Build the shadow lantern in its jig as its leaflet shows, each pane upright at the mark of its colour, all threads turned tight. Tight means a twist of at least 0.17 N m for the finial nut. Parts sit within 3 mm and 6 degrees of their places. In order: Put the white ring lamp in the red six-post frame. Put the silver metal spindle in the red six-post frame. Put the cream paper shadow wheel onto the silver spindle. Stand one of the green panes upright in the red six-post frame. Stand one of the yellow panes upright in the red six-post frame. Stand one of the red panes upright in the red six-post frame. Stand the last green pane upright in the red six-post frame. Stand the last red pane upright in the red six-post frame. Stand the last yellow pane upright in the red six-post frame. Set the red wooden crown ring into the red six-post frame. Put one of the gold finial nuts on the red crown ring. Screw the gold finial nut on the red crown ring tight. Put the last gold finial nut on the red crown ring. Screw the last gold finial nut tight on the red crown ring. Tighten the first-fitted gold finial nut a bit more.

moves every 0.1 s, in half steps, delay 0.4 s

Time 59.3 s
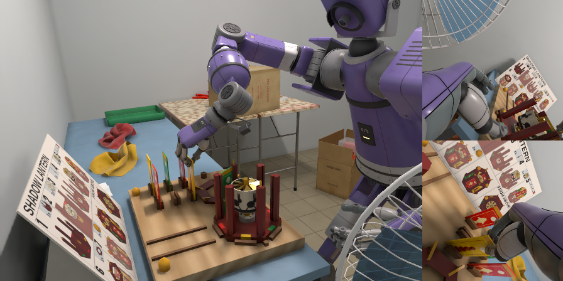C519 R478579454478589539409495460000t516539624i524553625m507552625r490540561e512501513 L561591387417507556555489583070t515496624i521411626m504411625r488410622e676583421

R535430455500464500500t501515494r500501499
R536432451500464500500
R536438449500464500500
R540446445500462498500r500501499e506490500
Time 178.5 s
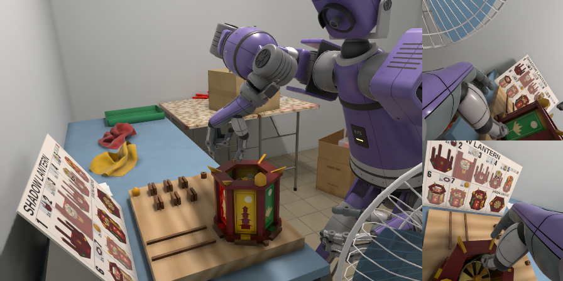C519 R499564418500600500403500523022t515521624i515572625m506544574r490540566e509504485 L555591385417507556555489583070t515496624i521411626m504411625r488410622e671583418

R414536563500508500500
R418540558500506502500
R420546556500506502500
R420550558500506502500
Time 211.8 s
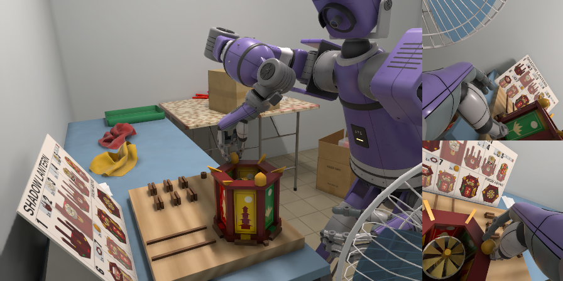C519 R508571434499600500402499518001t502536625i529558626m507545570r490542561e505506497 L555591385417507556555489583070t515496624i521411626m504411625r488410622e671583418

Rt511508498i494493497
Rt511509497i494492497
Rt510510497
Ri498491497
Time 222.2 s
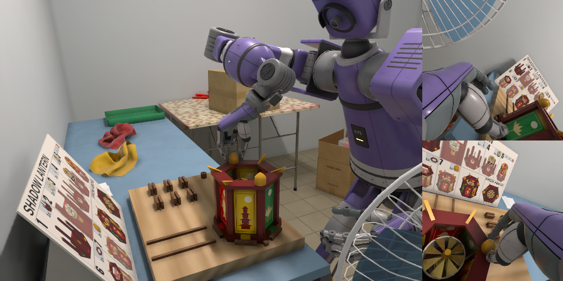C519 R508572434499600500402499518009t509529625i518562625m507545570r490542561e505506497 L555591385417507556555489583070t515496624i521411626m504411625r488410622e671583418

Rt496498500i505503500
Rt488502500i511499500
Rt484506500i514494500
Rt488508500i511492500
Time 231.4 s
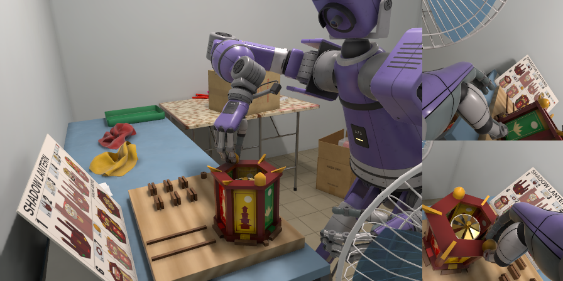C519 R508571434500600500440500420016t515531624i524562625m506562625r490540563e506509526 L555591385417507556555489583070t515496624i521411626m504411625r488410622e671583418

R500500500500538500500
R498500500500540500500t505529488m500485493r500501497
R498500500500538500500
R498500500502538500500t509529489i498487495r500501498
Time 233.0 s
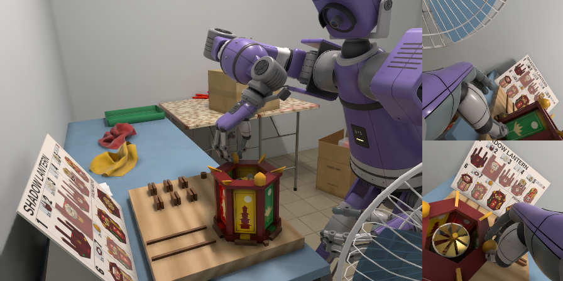C519 R508571434500600500404500472015t511531624i525559625m505562625r490543556e505506509 L555591385417507556555489583070t515496624i521411626m504411625r488410622e671583418

R500500500500496500500
hold
Rt515530487i496486494
hold
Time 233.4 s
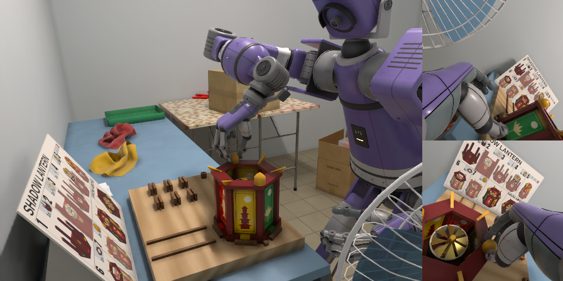C519 R508571434500600500402500481015t511531624i525559625m506562625r490543556e505506507 L555591385417507556555489583070t515496624i521411626m504411625r488410622e671583418

hold
Rt508517494i497492497m499491496
Rt501502500i500499500m500499500
Rt500499500i500501500m500501500
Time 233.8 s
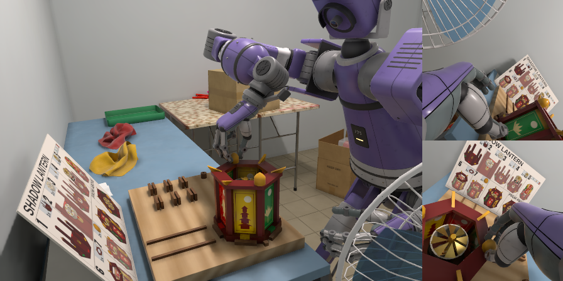C519 R508571434500600500403500478015t513531624i525560625m506562625r490543556e504506508 L555591385417507556555489583070t515496624i521411626m504411625r488410622e671583418

Rt501499500i500502500m501502500
Rt501499500i500502500m500502500
Rt501498500i500502500m500503500
Ri500502500
Rm500501500
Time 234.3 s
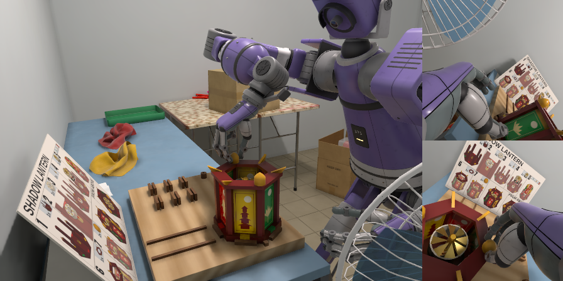C519 R508571434500600500402500478019t511528624i526561625m506563626r490543556e504506507 L555591385417507556555489583070t515496624i521411626m504411625r488410622e671583418

R500494500t501496500i500506500m500504500r500499502
R500484500t502495500i499507500m500505500r500498506
R500474500t502496500r500497507
R500474500i499503500r500499506
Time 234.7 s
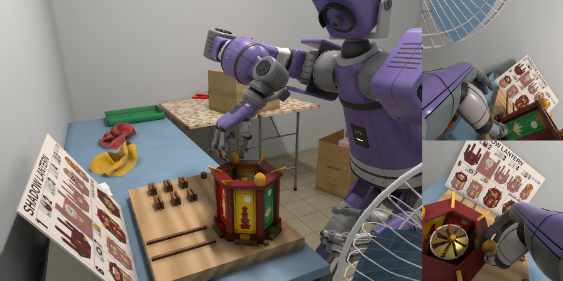C519 R508571434500600500402500478024t512527624i526564625m506566625r490543556e504506507 L555591385417507556555489583070t515496624i521411626m504411625r488410622e671583418

R500480500t501500500i499501500r500500504
hold
hold
hold
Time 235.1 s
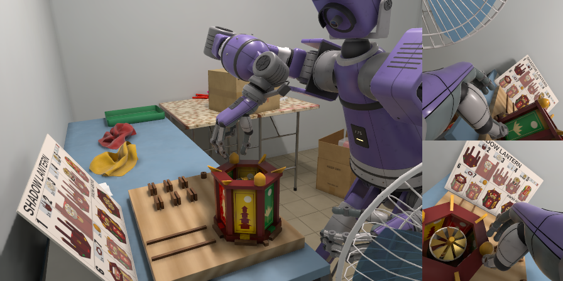C519 R508568434500600500402500478034t514522624i525571625m506571626r490540562e505505508 L555591385417507556555489583070t515496624i521411626m504411625r488410622e671583418

R503500492500494500500i500501500m500501500r500499501
R508500479500486500500
R515500461500474500500
R520502448500466500500
R522502440500462500500
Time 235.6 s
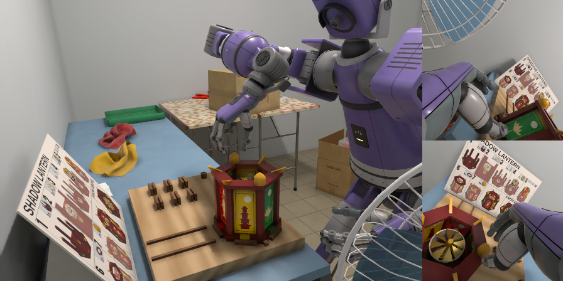C519 R508566434500600500402500478034t515522624i524571625m506571626r490541565e505503508 L555591385417507556555489583070t515496624i521411626m504411625r488410622e671583418

R523502438500462498500
R522500440500462498500
R523500438498460500500e502506470
R524502440498460500500e504502470
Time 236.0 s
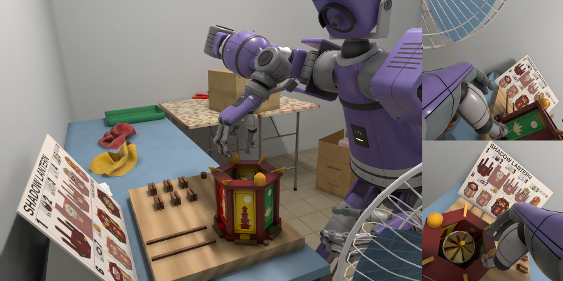C519 R512566425500600500409500460035t515522624i524572625m506572626r490540566e505505503 L555591385417507556555489583070t515496624i521411626m504411625r488410622e671583418

R524504440498460500500e502510470
R518508448500466498500e502514470
R515514457500472498500
R508522475498484500500
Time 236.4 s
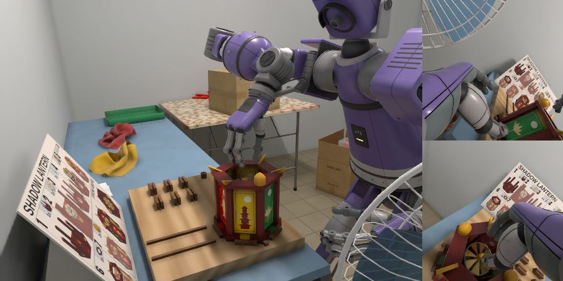C519 R516566412500600500423500436035t515522624i524572625m506572626r490540566e506506496 L555591385417507556555489583070t515496624i521411626m504411625r488410622e671583418

R505528492
R502518500
hold
R498500500500500500500
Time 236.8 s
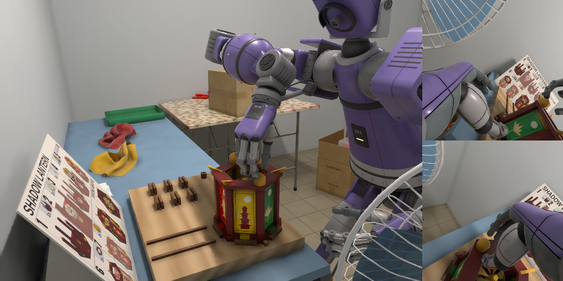C519 R520568403501600501438501421035t515522624i524572625m506572626r490540566e506508492 L555591385417507556555489583070t515496624i521411626m504411625r488410622e671583418

hold
hold
Rt500502500i500497500m500497500
R498500500t500504500i500495500m500494500
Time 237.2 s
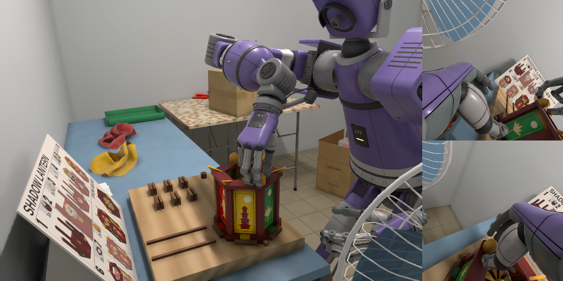C519 R520571402500600500440500420035t515522624i524572625m506572626r490540566e505510491 L555591385417507556555489583070t515496624i521411626m504411625r488410622e671583418

Ri500495500
Rt500504500i500495500m500494500
Rt500503500i500495500m500494500
Rt500503500i500495500m500494500
Rt500503500i500495500m500499499
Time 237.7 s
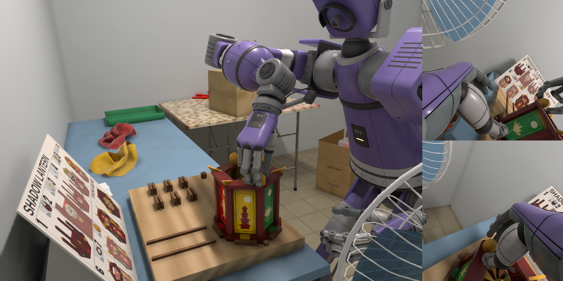C519 R520572402500600500440500420027t515525624i524568625m506567626r490540566e505510491 L555591385417507556555489583070t515496624i521411626m504411625r488410622e671583418

Rt500504500i500499500
Rt501510497i499495498m500493497r500501499
Rt502518494i498490496m499488496r500500497
hold
Rt502519494i498489497m500489496r500500497
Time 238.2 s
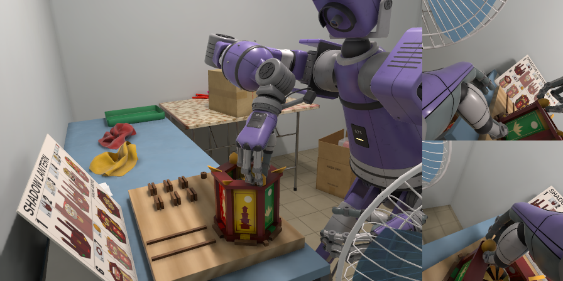C519 R520571402500600500440500420020t515528624i524563626m506563626r490540566e505510491 L555591385417507556555489583070t515496624i521411626m504411625r488410622e671583418

R500500500500502500500m500490496r500500497
R500500500500516500500r500500497
R500500500500530500500t502520493r500500497
R500500500500536500500
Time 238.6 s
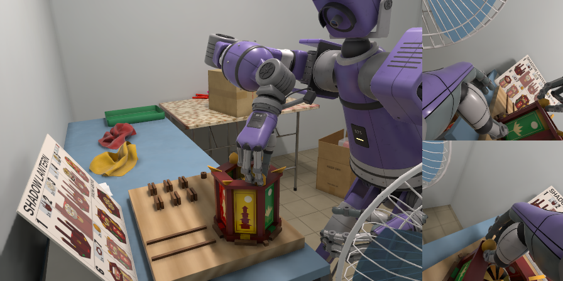C519 R520572402500600500440500420016t515530624i524562625m505561625r490540563e505510491 L555591385417507556555489583070t515496624i521411626m504411625r488410622e671583418

R500500500500538500500t504521492i498490496m500489495r500501497
R500500500502540500500t506524491i498489495m500487494
R500500500502540500500t507527490i497487495m499486494r500501498
R500500500500538500500t507528489m499485493r500501499
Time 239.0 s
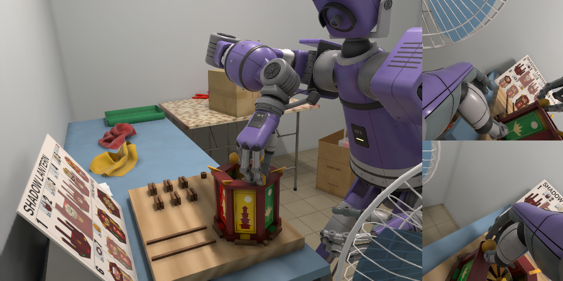C519 R520572402500600500428500431016t513530624i524561625m506561625r490540559e506509487 L555591385417507556555489583070t515496624i521411626m504411625r488410622e671583418

R500500502500538500500t508528489r500501499
R500500502500540500500r500501499
R500500500502538500500
R500500500502528500500
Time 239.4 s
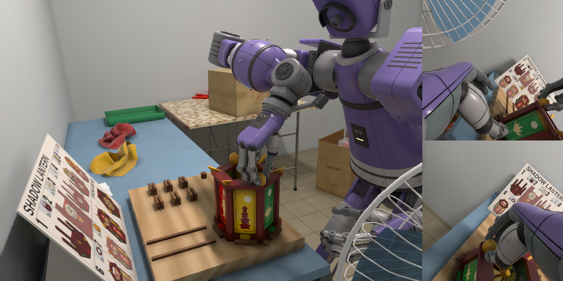C519 R520572402500600500414500450016t512530624i524560625m506561625r490541557e508509482 L555591385417507556555489583070t515496624i521411626m504411625r488410622e671583418

R500500502500520500500t510528489m498484493r500501500
R500500502500514500500
R500500502500514500500t512528488
R500500500500496500500
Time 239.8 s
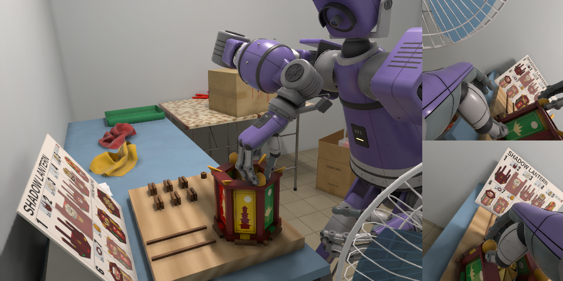C519 R520572402500600500404501474016t511530623i524560625m507562625r490542556e511509476 L555591385417507556555489583070t515496624i521411626m504411625r488410622e671583418

hold
hold
R500500502500502500500
hold
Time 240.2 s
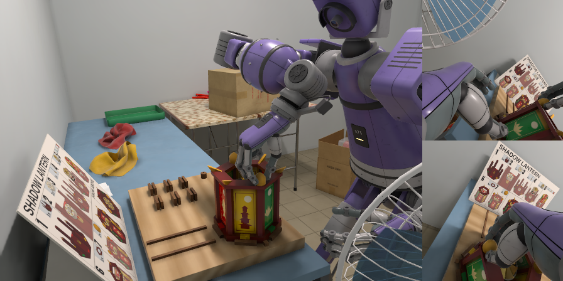C519 R520572402500600500401500483015t511531623i524560625m506562625r490543556e512509473 L555591385417507556555489583070t515496624i521411626m504411625r488410622e671583418

Rt507518494i498492497m500490496
Rt501503500i500499500m500498500
Rt500499500i500501500m500501500
R500500500t500499500i500501500m500501500
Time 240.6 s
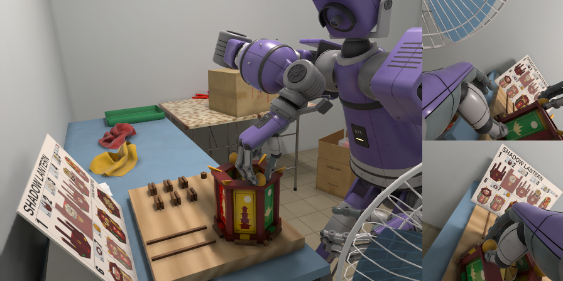C519 R520572402500600500402500478016t512531623i524561625m506562625r490543556e512509474 L555591385417507556555489583070t515496624i521411626m504411625r488410622e671583418

Rt501499500i500502500m500502500
Rt501498500i500502500m500502500
Ri500503500m500502500
Ri500502500
R500496500t501496500i500504500m500505500r500498504
R500484500t502496500i500505500m500506499r500497506
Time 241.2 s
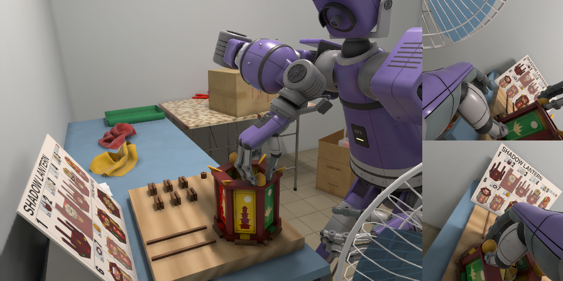C519 R520572402500600500402500479022t512527624i524564625m506564626r490543556e512509474 L555591385417507556555489583070t515496624i521411626m504411625r488410622e671583418

R500474500i499505500r500497507
R500472500t502499501r500499505
R500480500i500501500r500500504
R500490500
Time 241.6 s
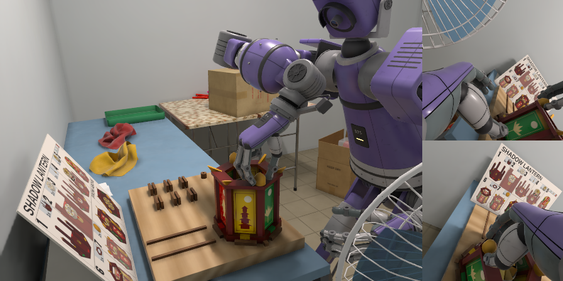C519 R520570402500600500402500479030t513524624i524568625m506569626r490541560e512508474 L555591385417507556555489583070t515496624i521411626m504411625r488410622e671583418

hold
hold
R489496515498500502500t500499500i500501500m500501500
R474492534494500506500t500493500i500507500m500507500
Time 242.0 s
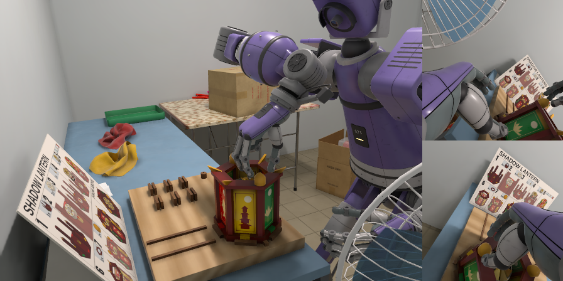C519 R520566402500600500402500479034t515523625i524571625m506571625r490540565e512506475 L555591385417507556555489583070t515496624i521411626m504411625r488410622e671583418

R454486560491498513500t500487500i500512500m500512500
R442482579489498517500i500511500m500511500
R435480589487498517500
R431480593485498519500
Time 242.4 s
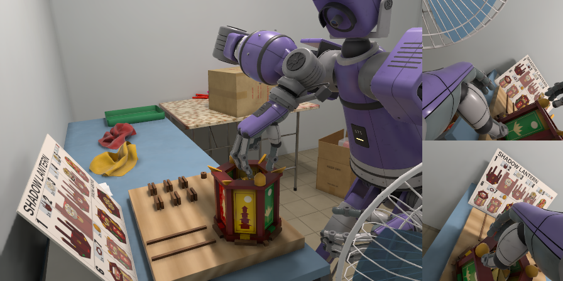C519 R519566404499600499402499479035t515522625i524572625m506572625r490540566e512506476 L555591385417507556555489583070t515496624i521411626m504411625r488410622e671583418

R431480593485498519500
R433482589487500519500
R433482589487500519500
R431482591487500519500
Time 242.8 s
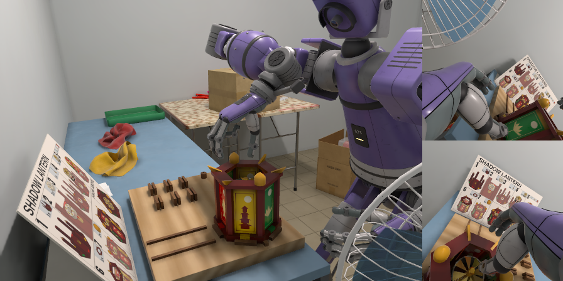C519 R504561422486598489404484478059t515510625i524584625m506584625r490540566e506503501 L555591385417507556555489583070t515496624i521411626m504411625r488410622e671583418

R436482587487498517500e529518624
R440482581489498517500
R458486557493500513500
R471492538495500508500
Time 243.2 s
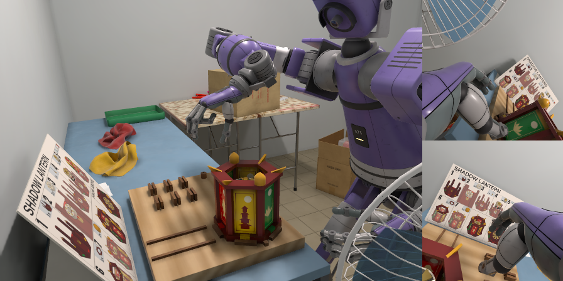C519 R492558437475595480407471479060t515510625i524584625m506584625r490540566e506505520 L555591385417507556555489583070t515496624i521411626m504411625r488410622e671583418

R485498515
R494500506
hold
hold
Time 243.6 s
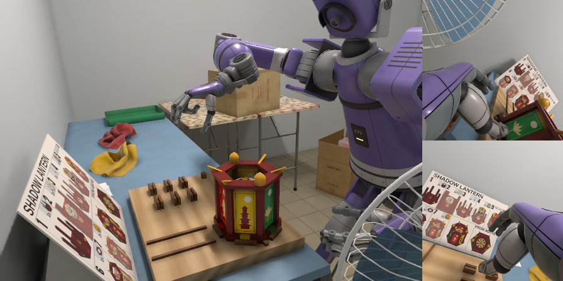C519 R481554452465590474410460481060t515510625i524584625m506584625r490540566e512510543 L555591385417507556555489583070t515496624i521411626m504411625r488410622e671583418

hold
hold
hold
hold
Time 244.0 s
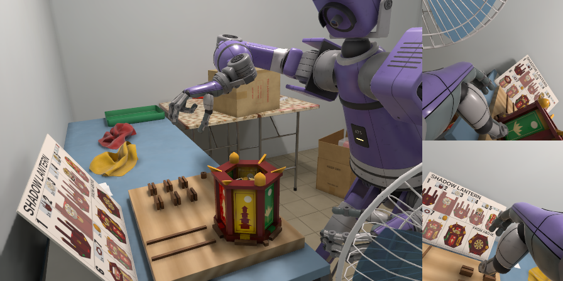C519 R479554453465590473411459481060t515510625i524584625m506584625r490540566e513511546 L555591385417507556555489583070t515496624i521411626m504411625r488410622e671583418

hold
hold
hold
hold
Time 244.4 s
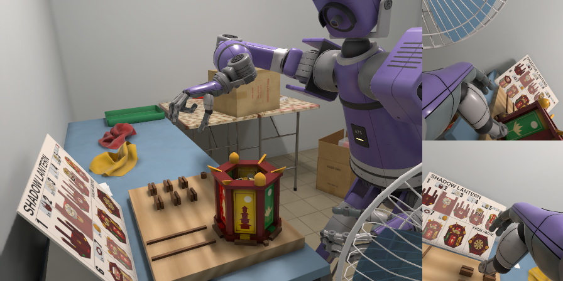C519 R479554453465590473411459481060t515510625i524584625m506584625r490540566e513511546 L555591385417507556555489583070t515496624i521411626m504411625r488410622e671583418

hold
hold
hold
hold
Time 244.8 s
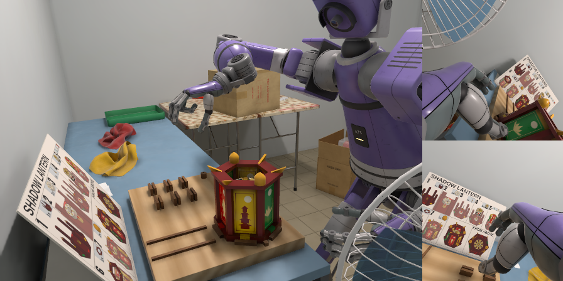C519 R479554453465590473411459481060t515510625i524584625m506584625r490540566e513511546 L555591385417507556555489583070t515496624i521411626m504411625r488410622e671583418

done
